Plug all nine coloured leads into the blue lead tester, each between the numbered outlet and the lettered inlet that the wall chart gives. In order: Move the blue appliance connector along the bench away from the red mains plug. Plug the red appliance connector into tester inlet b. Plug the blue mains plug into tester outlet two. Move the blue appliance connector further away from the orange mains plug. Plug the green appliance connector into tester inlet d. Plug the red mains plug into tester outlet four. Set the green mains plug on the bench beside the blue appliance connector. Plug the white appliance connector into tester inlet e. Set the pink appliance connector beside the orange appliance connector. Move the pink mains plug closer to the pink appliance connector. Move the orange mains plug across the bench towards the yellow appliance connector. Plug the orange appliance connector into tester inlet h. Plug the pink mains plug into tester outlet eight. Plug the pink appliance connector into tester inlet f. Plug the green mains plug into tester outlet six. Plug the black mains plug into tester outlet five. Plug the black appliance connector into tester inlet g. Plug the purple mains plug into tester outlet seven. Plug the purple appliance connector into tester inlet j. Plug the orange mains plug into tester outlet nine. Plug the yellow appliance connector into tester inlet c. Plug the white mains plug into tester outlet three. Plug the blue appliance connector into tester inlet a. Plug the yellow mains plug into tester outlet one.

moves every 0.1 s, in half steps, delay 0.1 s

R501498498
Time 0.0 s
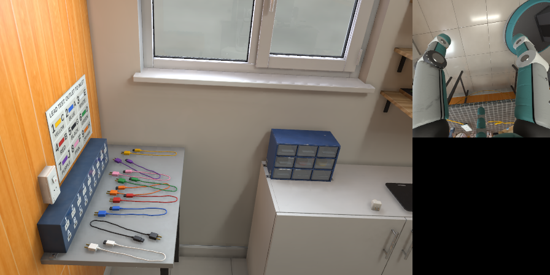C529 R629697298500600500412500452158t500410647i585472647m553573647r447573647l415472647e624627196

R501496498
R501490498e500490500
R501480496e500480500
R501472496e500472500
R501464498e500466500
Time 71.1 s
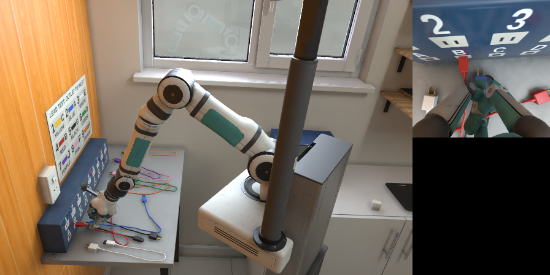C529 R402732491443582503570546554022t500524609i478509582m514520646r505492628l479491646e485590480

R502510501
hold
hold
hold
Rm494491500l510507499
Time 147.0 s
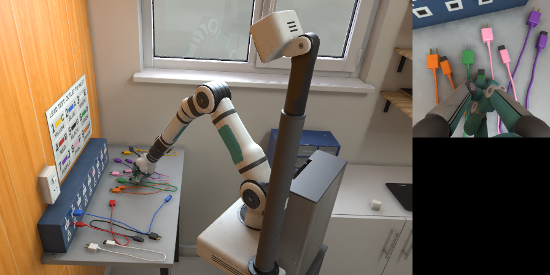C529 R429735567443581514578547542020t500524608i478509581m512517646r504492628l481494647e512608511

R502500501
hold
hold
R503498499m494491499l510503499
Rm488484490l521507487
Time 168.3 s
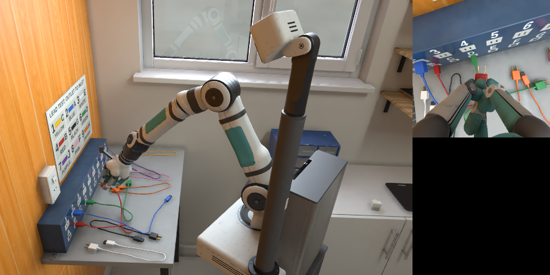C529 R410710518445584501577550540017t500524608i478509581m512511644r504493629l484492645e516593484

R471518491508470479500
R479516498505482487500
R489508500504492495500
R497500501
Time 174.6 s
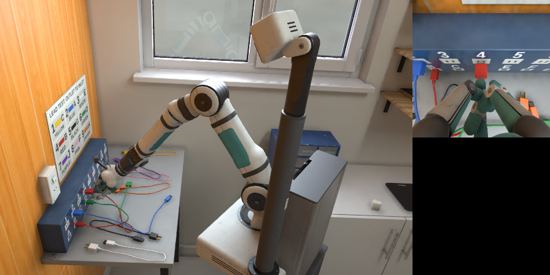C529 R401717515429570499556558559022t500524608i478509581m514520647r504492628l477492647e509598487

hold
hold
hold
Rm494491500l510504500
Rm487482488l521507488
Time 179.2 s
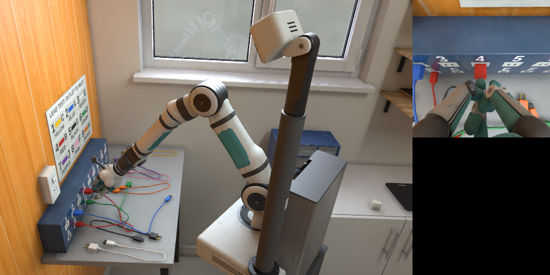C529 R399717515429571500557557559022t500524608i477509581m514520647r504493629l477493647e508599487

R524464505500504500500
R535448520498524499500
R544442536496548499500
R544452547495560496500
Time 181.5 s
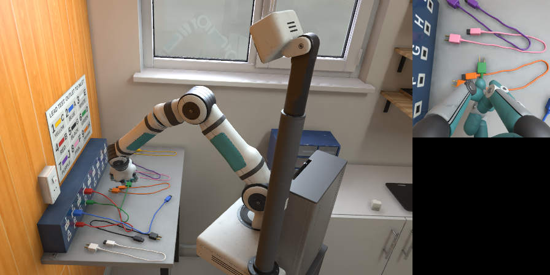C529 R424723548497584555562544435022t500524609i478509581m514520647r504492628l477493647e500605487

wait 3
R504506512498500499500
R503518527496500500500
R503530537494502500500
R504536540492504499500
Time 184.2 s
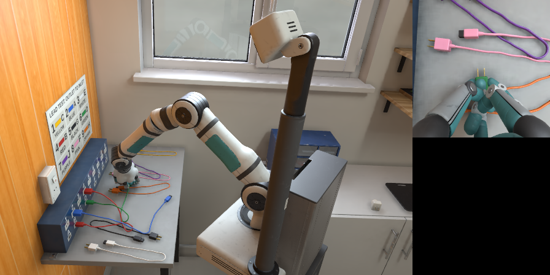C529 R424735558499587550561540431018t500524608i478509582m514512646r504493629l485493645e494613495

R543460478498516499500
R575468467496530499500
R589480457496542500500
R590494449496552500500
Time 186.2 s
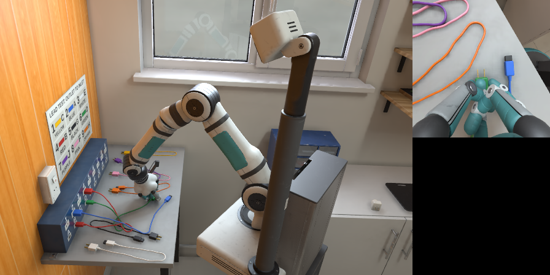C529 R455736535524589539515536408021t500524608i478509582m516516644r504493629l481492643e503603487

Rm503507501l490497501
Rm499503502l495500503
Rl499501503
Rm497500502
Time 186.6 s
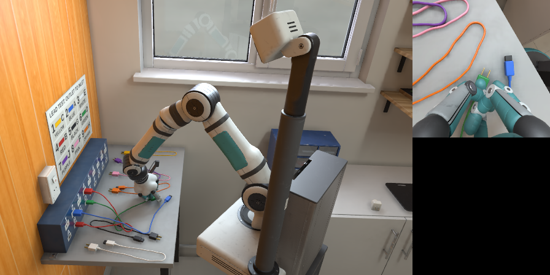C529 R455736535524589539515536408026t500524609i477509581m519523646r504493629l471490645e503603487

Rm498500501l502501501
hold
hold
R500480494l501501500
R497456486501498503500l501502500
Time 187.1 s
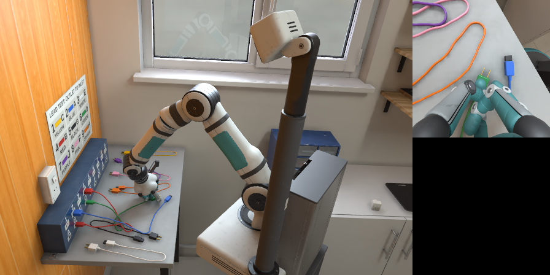C529 R455735535525589539515536408025t500524610i477509581m517523647r504492628l473491646e503603487

R496434473507480505500l500501500
R493420457513462510500
R493416446518450514500l500499500
R493420441520442514500
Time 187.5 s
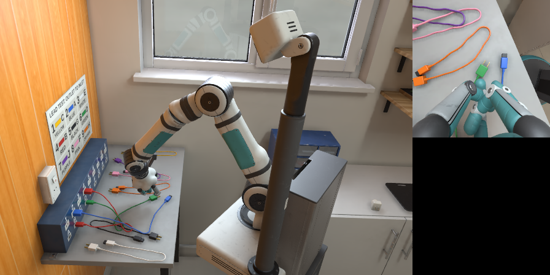C529 R453720528511587549530544415025t500524608i478509581m517523647r504492628l473492646e512594479

R490430436518438514500
R489444429517436511500
R487460422516434508500
R485472417514434508500
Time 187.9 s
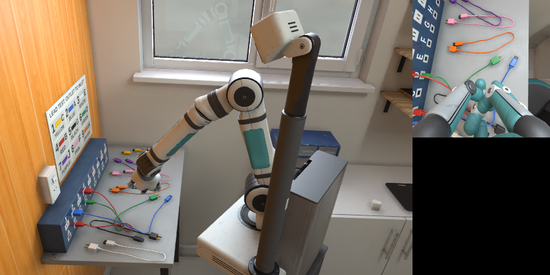C529 R449706513477578558560558445025t500524610i477509581m517523647r504492628l473491646e533585469

R484486414511434504500
R483496412510432502500
R480504408509432499500
R479512406508432495500
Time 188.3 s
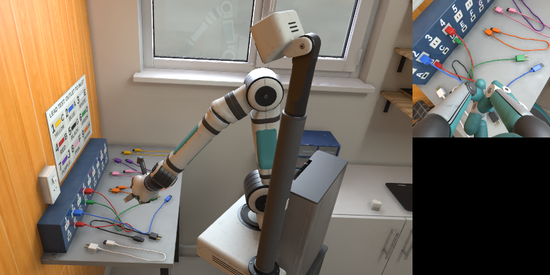C529 R444703493447572545576563488025t500524608i478509581m517523647r504492628l473491646e544583466

R479526406508434490500
R477540410507438488500
R475560426505446482500
R475572448504458480500
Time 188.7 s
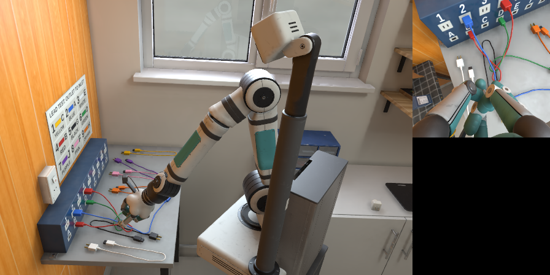C529 R438711472437575521577556529025t500524609i477509581m517523647r504492628l473491646e542583465

R480564473502474484500
R488546493501486492500
R497522503
R500504504500500500500
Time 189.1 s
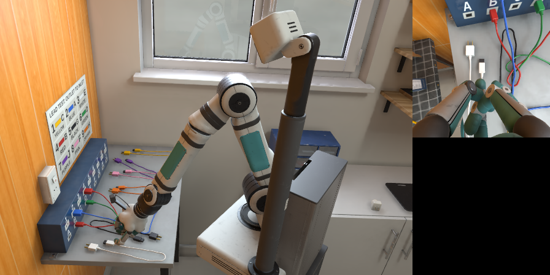C529 R434723466442581512576548544025t500524608i478509581m517523647r504492628l473491646e527587463

hold
R502498501
Rm495493500l507503500
hold
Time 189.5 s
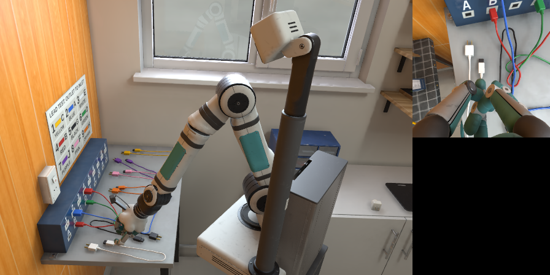C529 R434724466442581512576548544025t500524609i477509581m517523647r504492628l474491646e526587463

hold
Rl503501500
hold
hold
hold
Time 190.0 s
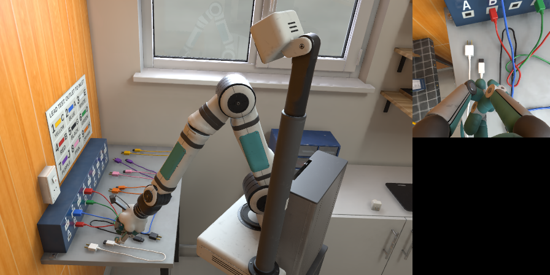C529 R434724466442581512576548544019t500524609i477509581m512516647r504492628l480494647e526587463

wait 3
R490506503
R476516506
R467528509
R464534510498498499500
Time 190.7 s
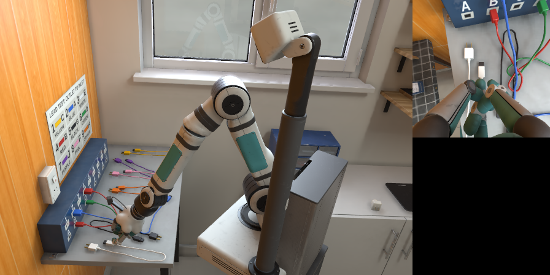C529 R431726467442581512576548544019t500524610i477509581m512516647r504492628l480494647e522589463

R476536508
R490532505500500500500
R497524501
R500514500
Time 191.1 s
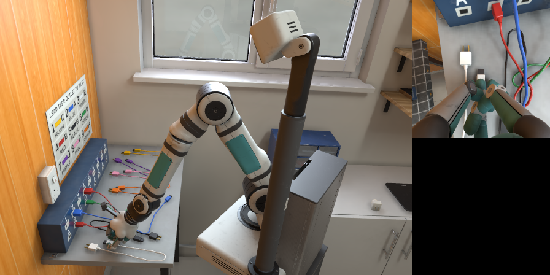C529 R425734468443581512576547544019t500524608i478509581m512516647r504492628l480494647e512594464

R504506501
hold
hold
R503498499
hold
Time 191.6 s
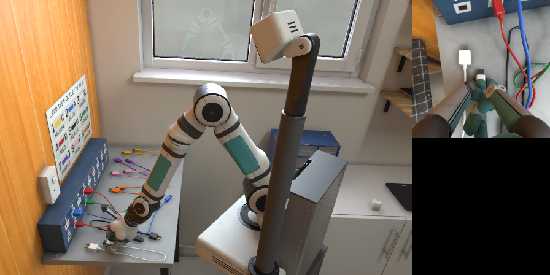C529 R425736468443581512576547544019t500524610i477509581m512516647r504492628l481494647e510595464

Rm497497500l504501500
Rm497496500
Rm497496500
Rm499499500
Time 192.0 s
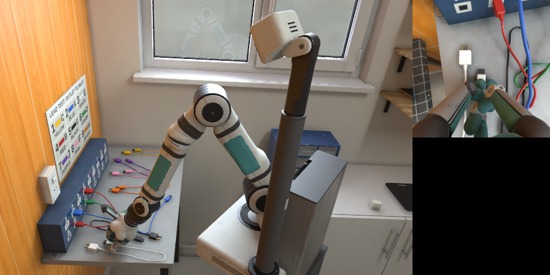C529 R425736468443581512576547544017t500524608i478509581m510514647r504492628l483494647e510595464

hold
Rm500500498l502501499
Rl502502499
Rm499500498l503502499
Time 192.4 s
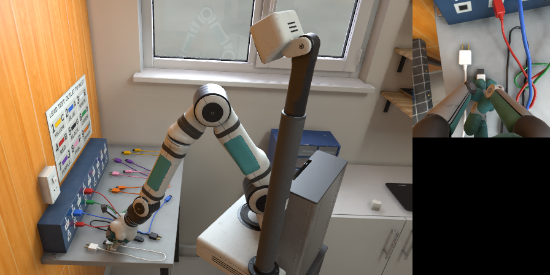C529 R425736468443581512576547544016t500524609i477509581m510513647r504492628l484494647e510595464

hold
Rm498500500
Rm498499501
Rm498498502l501500500
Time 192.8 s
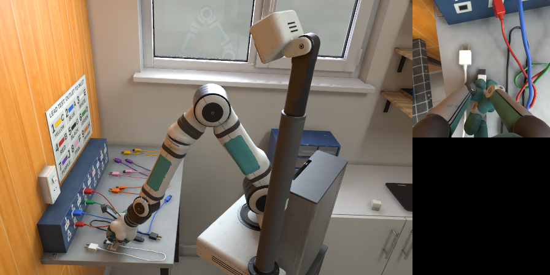C529 R425736468443581512576547544017t500524608i478509581m510514646r504493629l485496647e510595464

Rm497496501
Rm494491499l511503497
Rm487482487l521507487
Rm487484486l520508486
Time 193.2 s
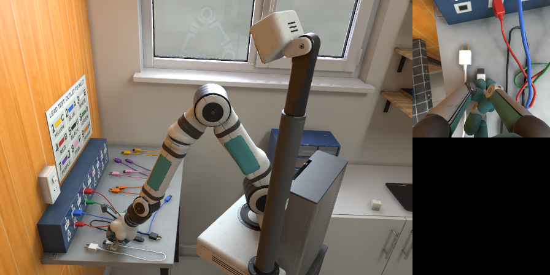C529 R426736468443581512576547544015t500524609i477509581m509512649r504492629l485494648e510595464

Rm486486486l517509487
Rm484488488l514511489
hold
hold
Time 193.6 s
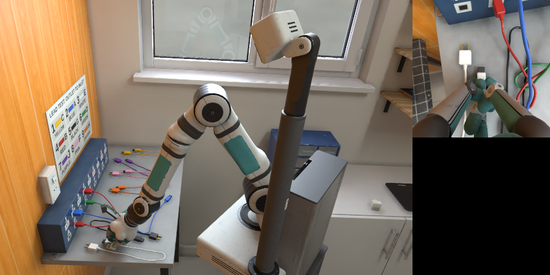C529 R425736468443581512576547544015t500524608i478509582m511509647r504493629l489493646e510595464

Rl515510489
hold
hold
R508476501
R513454501
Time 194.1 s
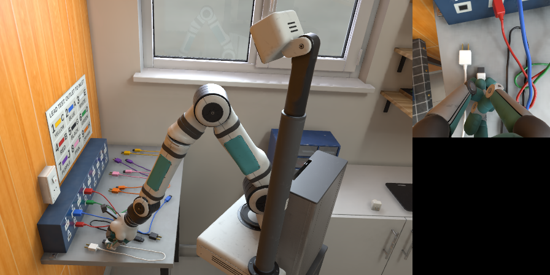C529 R425736468443581512576547544015t500524609i477509581m510509647r504492628l488493646e510595464

R515440499
R517432500
R519418505500498506500
R520404510501496515500
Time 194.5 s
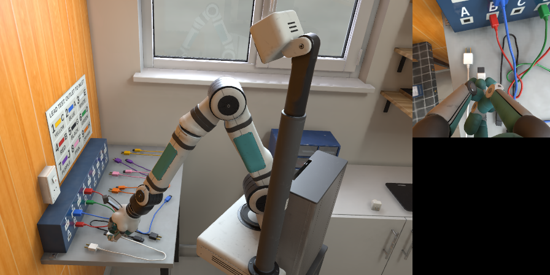C529 R428724468443581512576547544015t500524608i477509582m510509647r504493629l488493646e522589464

R521396517502496518500
R521394523502496518500
R519402540502498518500
R518412558504502517500
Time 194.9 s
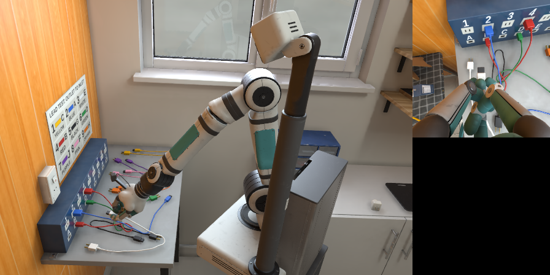C529 R432701471433573510568556547015t500524609i477509581m510509647r504492629l488493646e546582466

R518430580506508513500
R517450595505512508500
R513470604506514502500
R509486611505514498500
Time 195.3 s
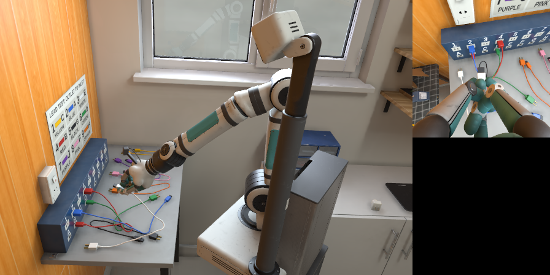C529 R436685488427566516565561546015t500524608i477509581m510509647r504493629l488493646e562582465

R502502612505512493500
R494516609504510491500
R487532606502508488500
R482544602501506487500
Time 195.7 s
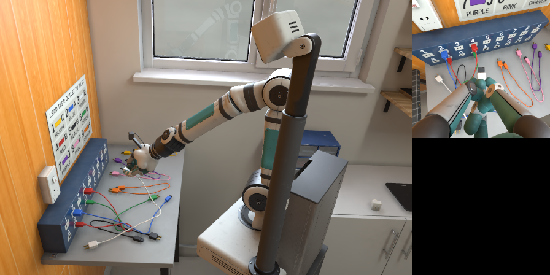C529 R437684512431568524571557542015t500524608i478509582m510509647r504493629l488493646e556582466

R477550598501504487500
R472552590500500489500
R454556557500492489500
R436558520499484491500
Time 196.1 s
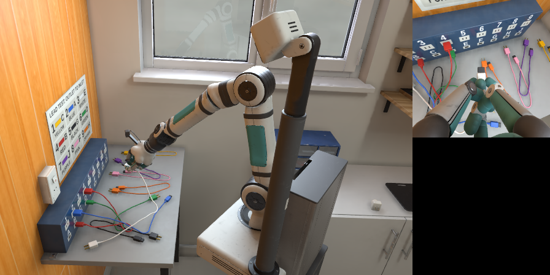C529 R431696534438575525577550540015t500524609i477509581m510509647r504493629l488493646e538584477

R422558491498478493500
R417556476498476493500
R425564473498478493500
R438574478498482493500
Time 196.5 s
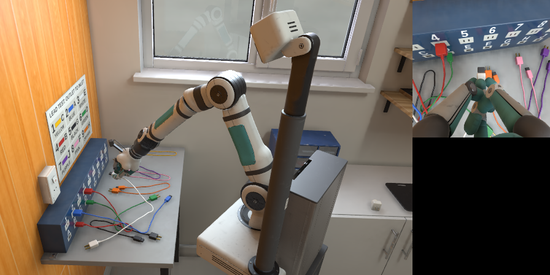C529 R415710534441579515573545551015t500524608i478509582m510509647r504493629l488493646e519593487

R458570488498486493500
R476558495498490495500
R490538498497494497500
R496522499
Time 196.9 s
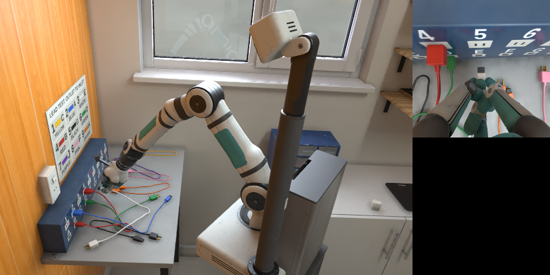C529 R404725531444583507570542558015t500524609i477509581m510509647r504492629l488493646e505603493

R500508500
R502500501
hold
hold
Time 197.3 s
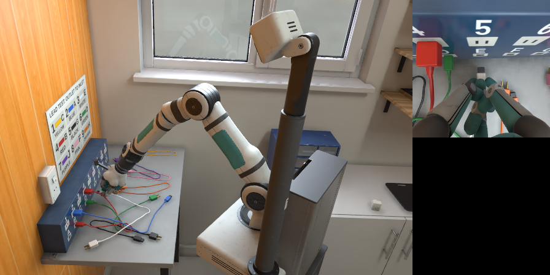C529 R403729531445583506570542559015t500524608i477509582m510509647r504493629l488493646e503605494

R492498499500498496500
R481498499502496490500
R480498501504498491500
R485498501502498494500
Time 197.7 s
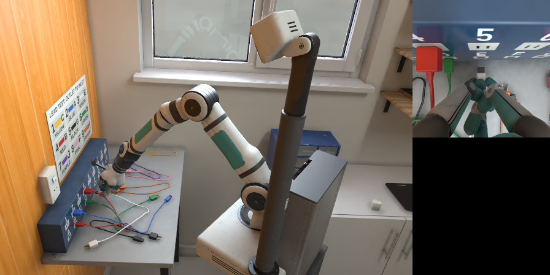C529 R401729531448585506570539560015t500524609i477509581m510509647r504492629l488493646e501607494

R489496500
R491498501
hold
hold
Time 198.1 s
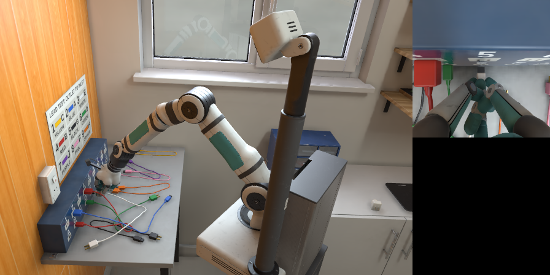C529 R398729531450587506571536561015t500524608i477509581m510509647r504493629l488493646e499608494

R502496501
hold
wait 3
R498496499
R494496500
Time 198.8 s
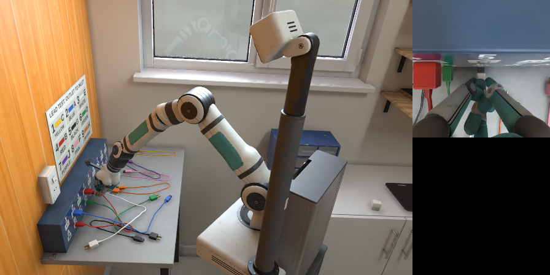C529 R397729531450586506571536561015t500524608i477509581m510509647r504493629l488493646e499609494

R494498500
R494498500
R496498500
hold
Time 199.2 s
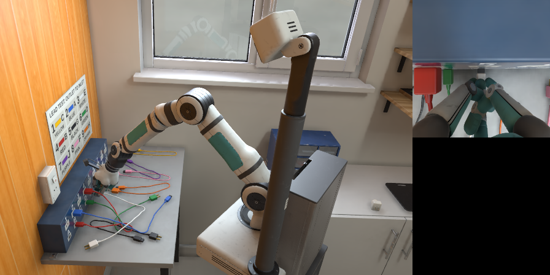C529 R396729531450587506571536561015t500524608i478509582m509510647r504493629l488494646e498609494

hold
hold
hold
R496498500
R491498501
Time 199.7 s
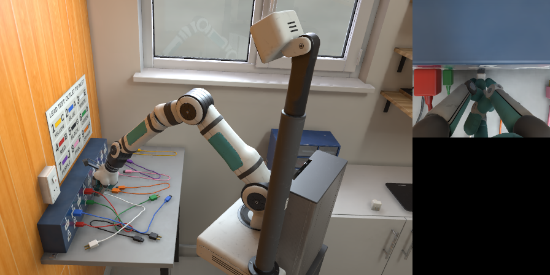C529 R395729531450587506571536561015t500524609i477509581m509510647r504492628l487494646e498610494

R489498500
R489498500
hold
hold
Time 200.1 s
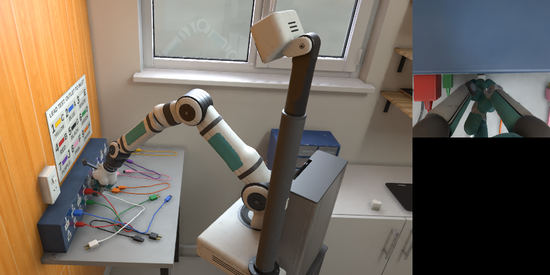C529 R394729531450587506571536561015t500524608i477509582m507512647r504493629l486496646e497610494

hold
Rm506509500l490497500
hold
Rm507508500l490496500
Rm506506500l491496500
Rm502501500l497498500
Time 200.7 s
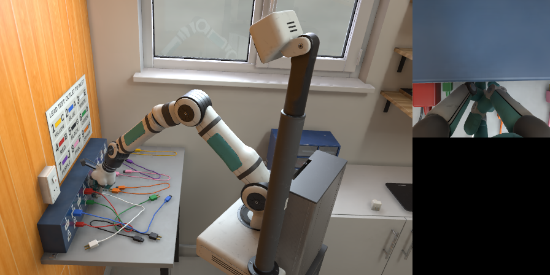C529 R393729531450587506571536561021t500524608i478509582m512520647r504493629l478494646e497611494

Rm500499500l501500501
R502498501
hold
hold
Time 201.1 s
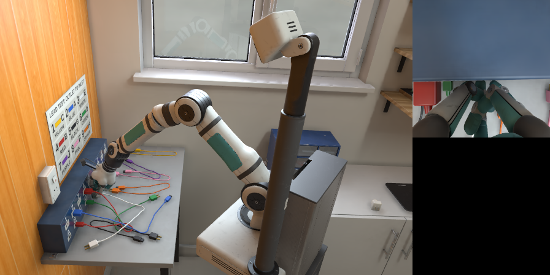C529 R393729531450586506571536561022t500524608i477509582m514521647r504493629l475492646e497611494

Rm500499500l501500500
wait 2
R516500502497500503500
R529504503493500506500
R535508503491498507500
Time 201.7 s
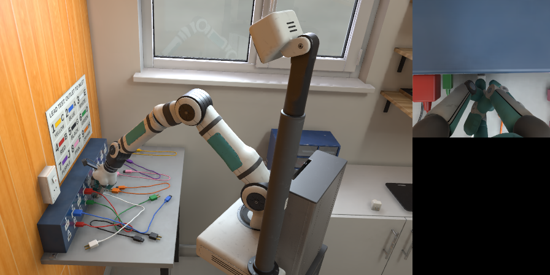C529 R395729531449586505570538560022t500524610i477509581m514520647r504492628l477493646e497610494

R532512502491498507500
R519508501
R508500501
hold
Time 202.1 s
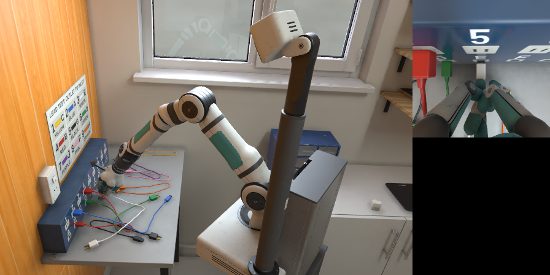C529 R400731531446584500568544559022t500524608i478509581m514520647r504492629l477493646e500609496

hold
Rm494492500l510503500
Rm489485493l517505494
Rm487482488l521507488
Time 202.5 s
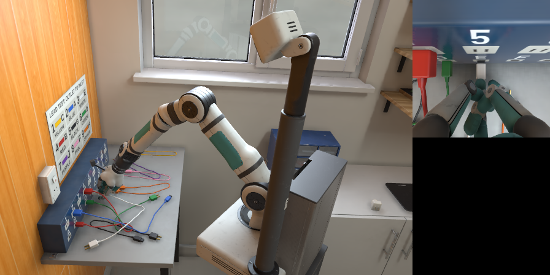C529 R400731531446584500568544559019t500524609i477509581m511516647r504492628l481494647e500609496

Rm488483486l520507486
Rm489484485l519506485
Rm488485485l518507485
hold
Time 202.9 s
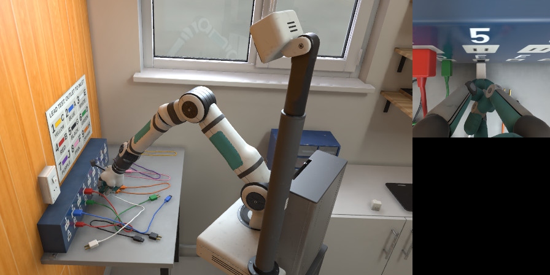C529 R400731531446584500568544559011t500524608i478509582m506505641r504493629l493496640e500609496

hold
hold
R494496500
R485496501
R480494501
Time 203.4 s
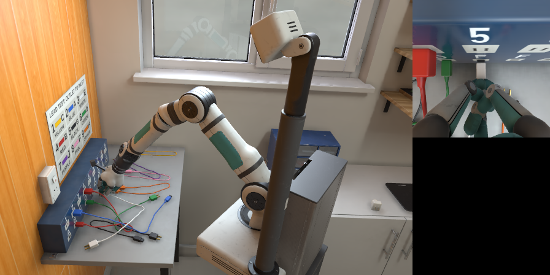C529 R400732531446584500568544559011t500524609i477509581m505506640r504492628l493497640e500609496

R477492500
R475492499
R474494501
R470494499
